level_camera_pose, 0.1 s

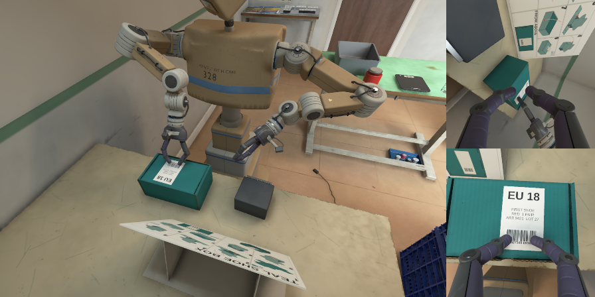R -211 618 558, -13 90 -41, -95 0 31, 29, tips 0 -22 145, 0 23 146. L 34 556 514, -77 49 -41, -27 -83 -49, 14, tips 0 16 146, 0 -15 147. Base. Camera 735, -2 70 71, 100 3 0
R447654390487590459405500531029t500500500i500500500 L508639378423549459473417451014t500500500i500500500 B500500500

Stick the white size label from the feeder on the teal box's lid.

R447657390487591461405499531027t500499501i500498502
